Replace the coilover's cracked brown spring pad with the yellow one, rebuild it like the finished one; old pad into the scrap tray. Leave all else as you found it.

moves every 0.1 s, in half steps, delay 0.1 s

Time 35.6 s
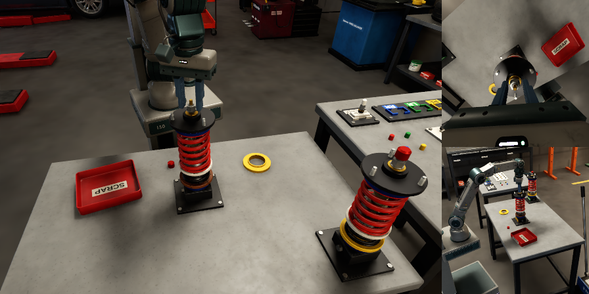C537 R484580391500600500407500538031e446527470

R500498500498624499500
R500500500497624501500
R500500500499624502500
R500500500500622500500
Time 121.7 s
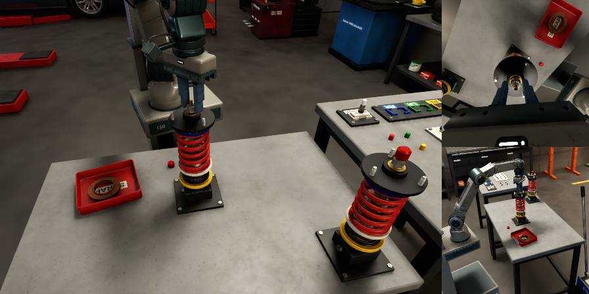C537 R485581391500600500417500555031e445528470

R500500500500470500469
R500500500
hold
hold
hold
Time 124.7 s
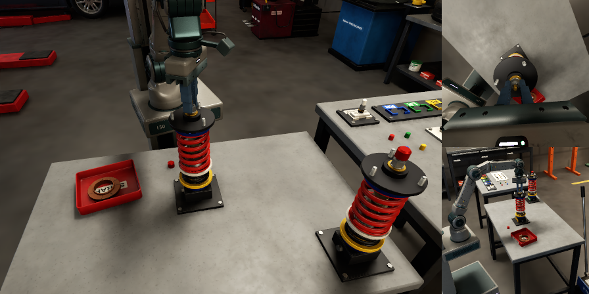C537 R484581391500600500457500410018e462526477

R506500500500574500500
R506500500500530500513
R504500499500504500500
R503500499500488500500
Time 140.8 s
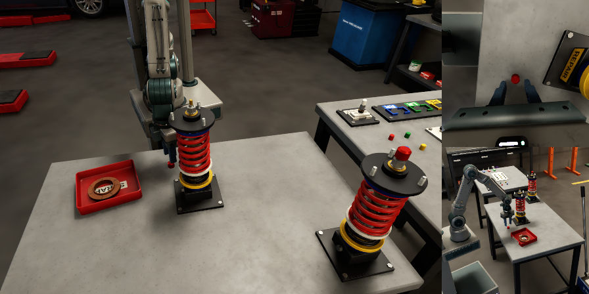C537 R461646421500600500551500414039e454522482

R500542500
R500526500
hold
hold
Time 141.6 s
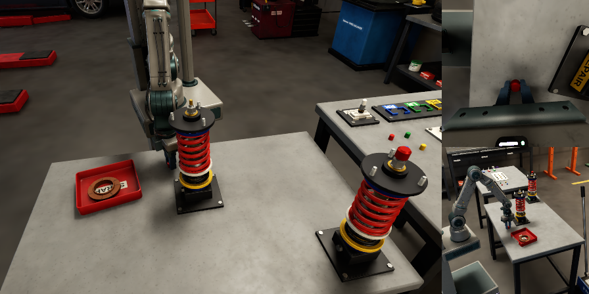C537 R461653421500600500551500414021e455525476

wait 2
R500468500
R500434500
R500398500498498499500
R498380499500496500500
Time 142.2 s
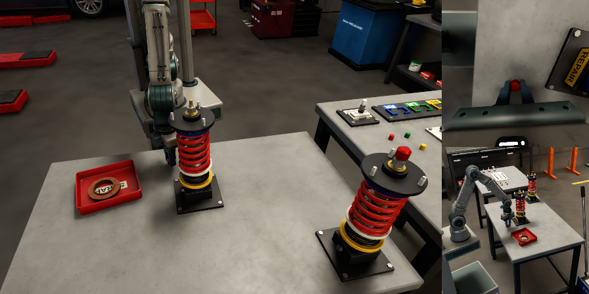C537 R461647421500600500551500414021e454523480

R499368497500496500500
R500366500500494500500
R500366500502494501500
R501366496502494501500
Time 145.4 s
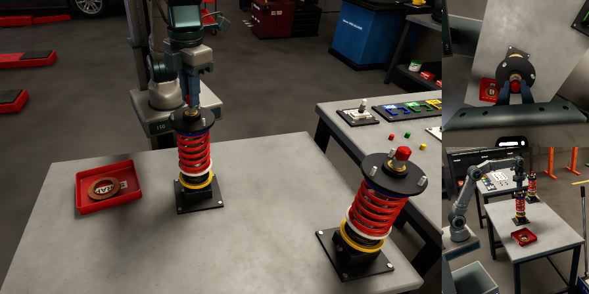C537 R484577391500600500564500423021e460526475

R500526500
R500534500
R500534500
hold
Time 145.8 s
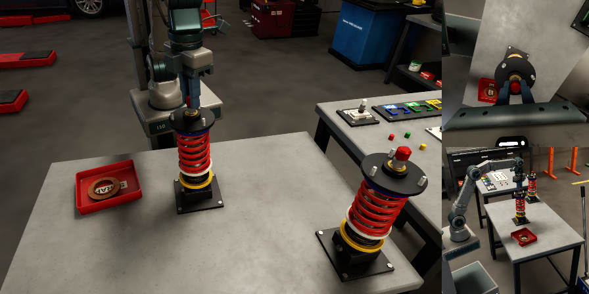C537 R484579391501600499564499423021e460525476

hold
hold
R498510499
R498498499
R498496499
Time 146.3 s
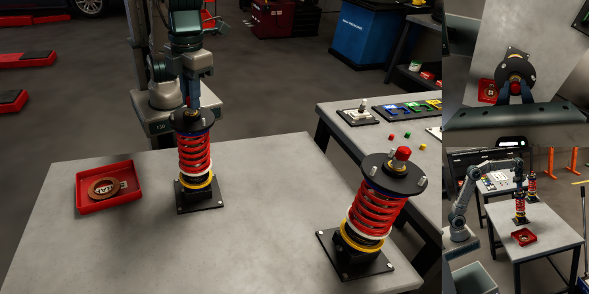C537 R484579391501600500564499423021e460526476

hold
hold
R498498499
R498500499499500502530
R498502499
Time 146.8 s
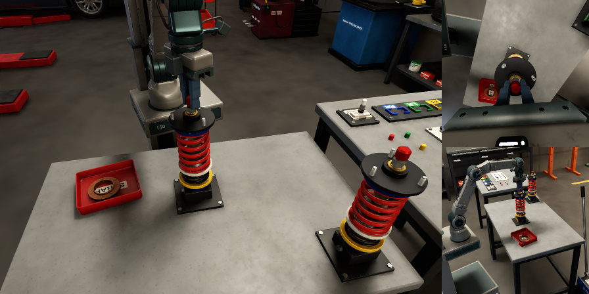C537 R484579391501600500564500423026e460526476

hold
R502502501
R502496501
R499468502
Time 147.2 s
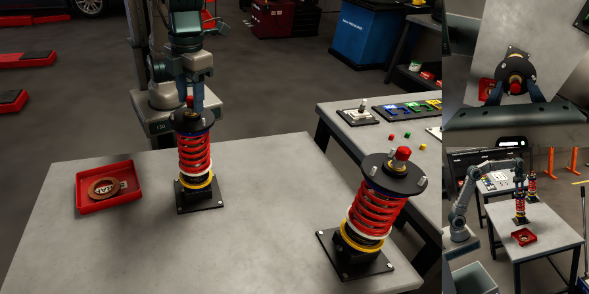C537 R484579391500600500564500423051e460526476

R497442508500500500540
R488430534500500500540
R479436567500500500540
R470446593500500500527
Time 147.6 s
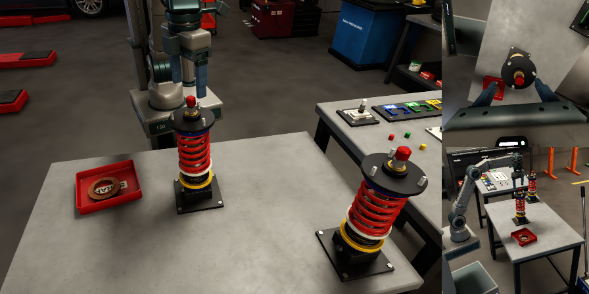C537 R483568395500600500564500423092e459525478

R467458601
R472472588
R478478569
R489488538
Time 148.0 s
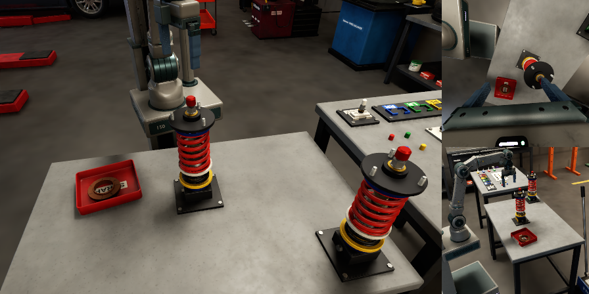C537 R477560414500600499564500423110e452517496

hold
hold
hold
hold
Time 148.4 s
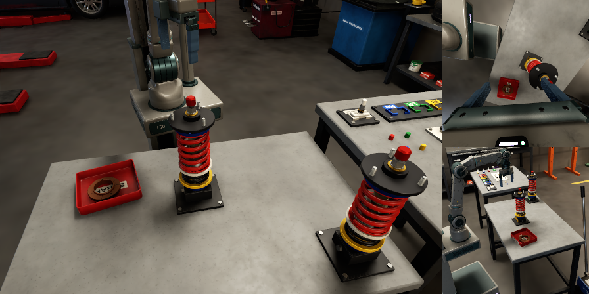C537 R476559417500600500564500423110e451515501

hold
hold
hold
hold
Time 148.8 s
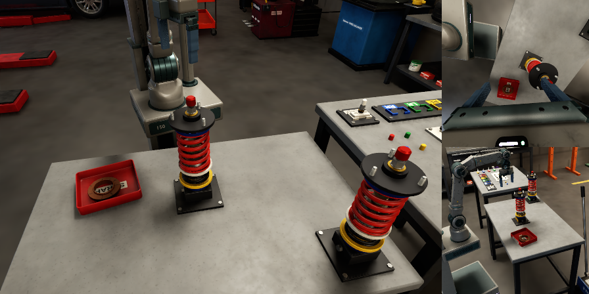C537 R476559417500600500564500423110e451515501

hold
hold
hold
hold
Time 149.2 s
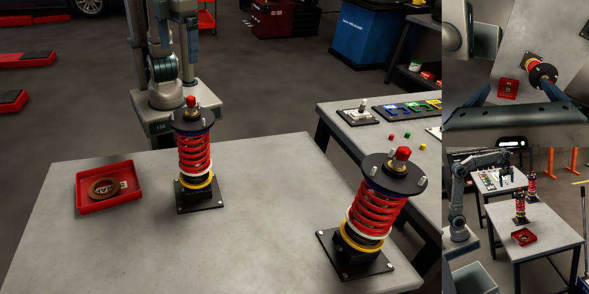C537 R476559417500600500564500423110e451515501

done
